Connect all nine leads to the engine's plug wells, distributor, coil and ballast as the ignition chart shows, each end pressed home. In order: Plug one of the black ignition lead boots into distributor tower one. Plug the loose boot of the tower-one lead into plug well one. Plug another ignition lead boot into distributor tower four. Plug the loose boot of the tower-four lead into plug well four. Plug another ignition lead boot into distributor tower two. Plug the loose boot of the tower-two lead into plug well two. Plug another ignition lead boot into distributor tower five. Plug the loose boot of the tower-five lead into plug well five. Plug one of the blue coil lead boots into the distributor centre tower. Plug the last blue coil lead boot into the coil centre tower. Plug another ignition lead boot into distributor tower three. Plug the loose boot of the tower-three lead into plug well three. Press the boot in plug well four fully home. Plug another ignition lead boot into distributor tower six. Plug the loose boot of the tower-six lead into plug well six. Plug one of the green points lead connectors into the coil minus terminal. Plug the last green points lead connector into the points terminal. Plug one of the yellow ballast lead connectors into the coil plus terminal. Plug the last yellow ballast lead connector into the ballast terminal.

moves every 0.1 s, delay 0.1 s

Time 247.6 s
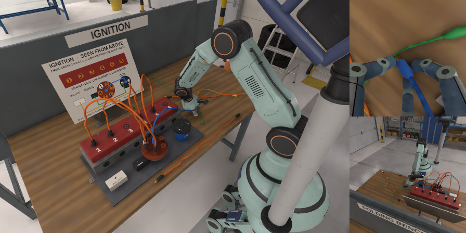C544 R530692457534589531434546441024t500470647i513508647m487508646e546565403

hold
hold
hold
hold
Rt500503501i498499500m501499500
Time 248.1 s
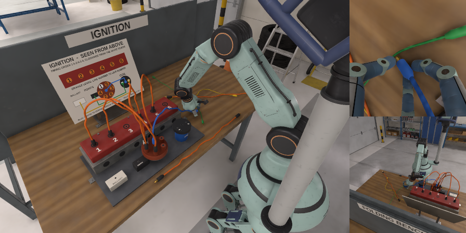C544 R531692457534589531434546441024t500470647i513508647m487508646e545566403

hold
Rt500503501
Rt500505500
Rt500505500
Rt500506499
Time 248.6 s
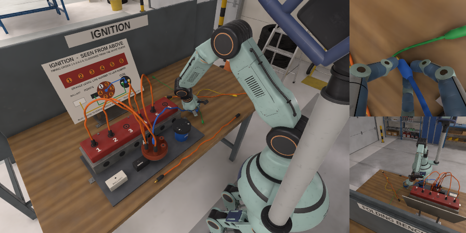C544 R531692457534589531434546441019t500475648i512507647m488507646e545566403

Rt500506499
Rt500507499
Rt500507498i500499499m501498500
Rt500508498i499498499m502497500
Rt500509497i499497499
